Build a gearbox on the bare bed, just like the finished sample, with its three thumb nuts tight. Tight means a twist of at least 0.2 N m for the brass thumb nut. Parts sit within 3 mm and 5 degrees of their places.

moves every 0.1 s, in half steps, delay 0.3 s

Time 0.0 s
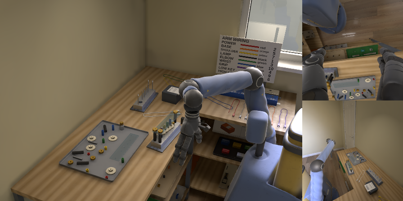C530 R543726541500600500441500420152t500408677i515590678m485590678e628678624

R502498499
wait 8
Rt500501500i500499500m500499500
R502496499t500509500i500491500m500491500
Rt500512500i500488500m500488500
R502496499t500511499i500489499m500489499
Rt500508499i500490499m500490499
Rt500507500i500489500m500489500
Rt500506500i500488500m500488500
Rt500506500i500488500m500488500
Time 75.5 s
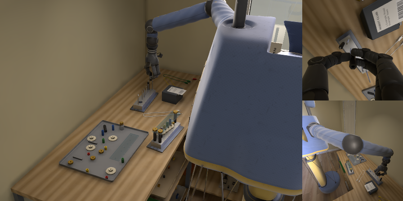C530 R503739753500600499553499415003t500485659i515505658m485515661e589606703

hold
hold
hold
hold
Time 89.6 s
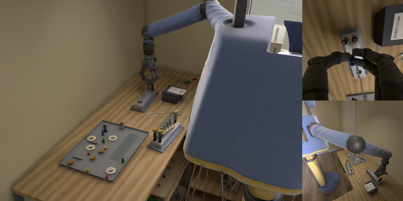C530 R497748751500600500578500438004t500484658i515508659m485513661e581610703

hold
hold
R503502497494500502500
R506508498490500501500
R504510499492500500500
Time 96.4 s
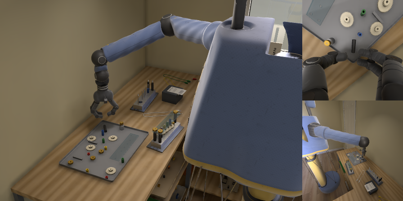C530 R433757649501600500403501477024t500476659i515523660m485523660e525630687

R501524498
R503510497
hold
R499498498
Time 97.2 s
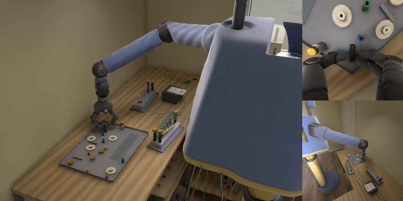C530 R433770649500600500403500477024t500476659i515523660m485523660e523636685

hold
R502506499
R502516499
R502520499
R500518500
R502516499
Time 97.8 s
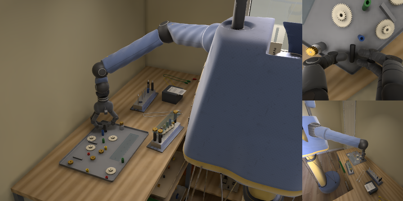C530 R433772649500600500403500477024t500475659i515523660m485523660e523638685

R503512497
R501506498
R501502498
hold
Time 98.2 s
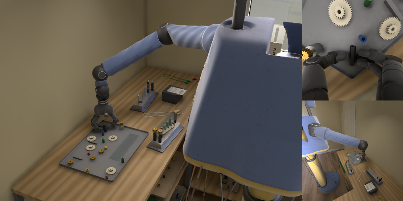C530 R433776649500600500403500477024t500475659i515523660m485523660e523640684

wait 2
R499496498t500506500i500495500m500495500
hold
Ri500495500m500495500
Rt500503500i500495500m500495500
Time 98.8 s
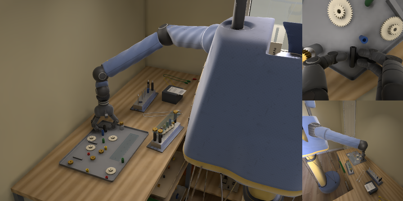C530 R433776649500600500403500477024t500476659i515522660m485523660e523640684

Rt500503500i500495500m500495500
Rt500503500i500495500m500495500
Rt500499500i500499500m500499500
Rt500501498i500498498m500498498
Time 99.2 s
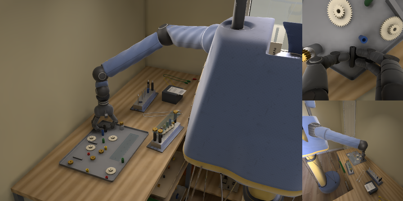C530 R433776649500600500403500477013t500481659i515517660m485517660e523640684

Rt500502498
Rt500504498i500497499m500497498
Ri500498500
Rm500498500
hold
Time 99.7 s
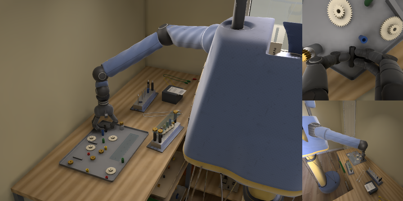C530 R433776649500600500403500477009t500482658i515514659m485514660e523640684

hold
R501474498
R501448498
R501410498t500503499i500497499m500497499e508454514
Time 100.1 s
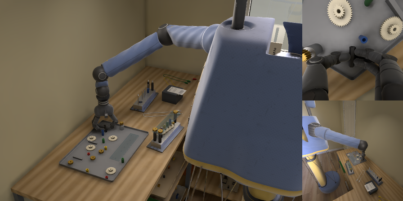C530 R433776649500600500403500477009t500483658i515514660m485514660e523640684

R503388497e511440517
R502380499t500504498i500496498m500496498
R508392506t500505498i500496498m500496498
R522406525500502500500t500506497m500495498
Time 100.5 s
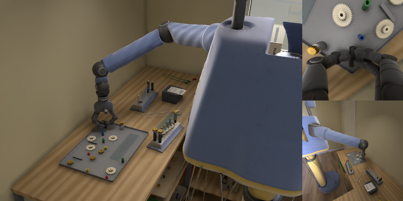C530 R433767649499600500403499477008t500483658i515514660m485514660e524635686

R538424545501508504500i500495498e559458530
R550450556503526518500t500507497e595466541
R550468556505546532500t500507496i500494497m500494497e630488545
R551482554504558543500e650506541
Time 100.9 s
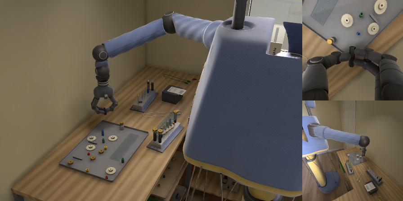C530 R436742653498600501402498478007t500483659i515513660m485513660e534621692

R548486548502562548500
R547494547498562551500
R545494545492562557500
R542496544488560558500
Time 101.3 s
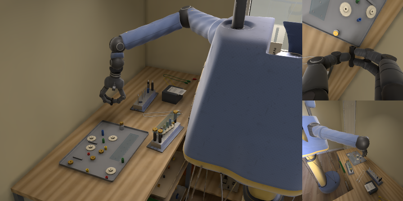C530 R444737664480598507402479505007t500483659i515513660m485513660e555619699

R539496541485552555500
R536498535482544553500
R533498534480540552500
R533498534480536552500
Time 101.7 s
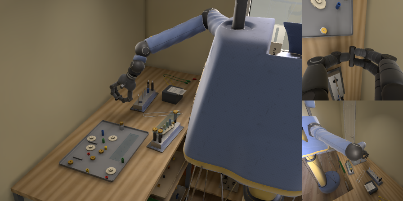C530 R453735675448583520433446550007t500483659i515513660m485513660e594624702

R531500533478532552500
R531502535476530553500e545508491
R532500537475528555500
R534500538471526559500
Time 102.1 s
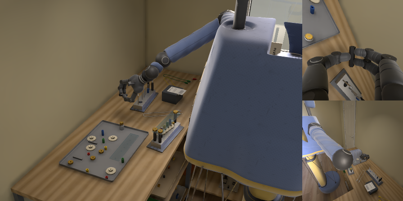C530 R459735682429565528471438573007t500483659i515513660m485513660e613626700

R540504542466524562500
R541502548464522567500
R548504555461518572500
R551506558460514570500
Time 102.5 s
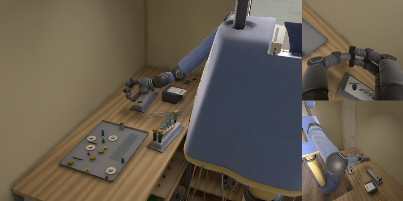C530 R464735689417545532505448586007t500483659i515513660m485513660e617628699

R551508558469508557500
R544510551480504539500e475550493
R529516533492502521500e475538495
R512520513
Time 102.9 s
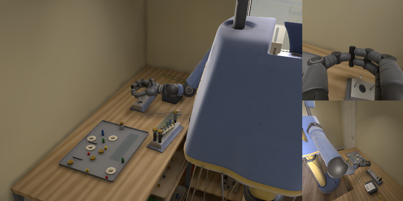C530 R473735701407513535533485593007t500483659i515513660m485513660e615638698

R504514501501502502500t500508496i500494497
hold
hold
hold
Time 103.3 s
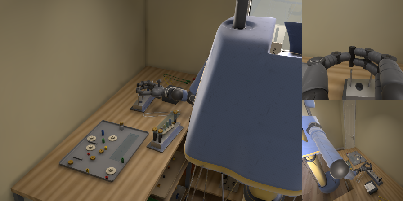C530 R480738709407500536536500593007t500483659i515513660m485513660e612644697

hold
hold
hold
R501502498
R501510498
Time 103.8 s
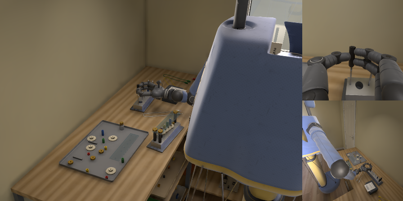C530 R480739709407500536536500593007t500483659i515513660m485513660e611645696

R501512498
R501514498
R501522496499500498500
R499534496
R499544498
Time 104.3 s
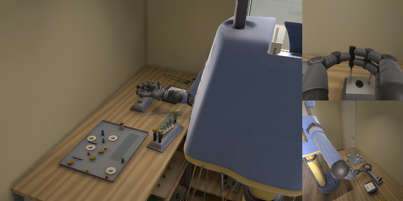C530 R480741710407500536536500593007t500483659i515513660m485513660e610647696

R501550498
R501550498e485550486
R501546498
R501534498
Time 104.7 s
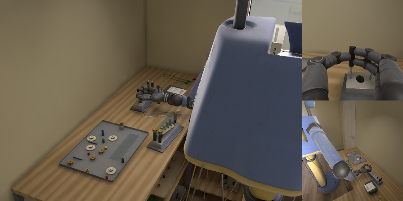C530 R480750709407501536536500593007t500483659i515513660m485513660e607654695

R501520498e497530488
R501508498e503522491
R503504497e508514493
hold
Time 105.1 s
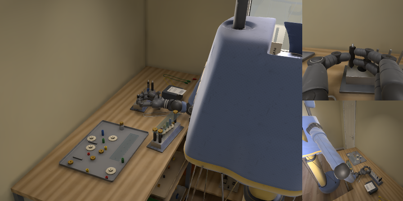C530 R480758709407501536536500593007t500483659i515513660m485513660e605660693

hold
hold
Rt500504497i500497498m500497499
Rt500500501i500499500m500499500
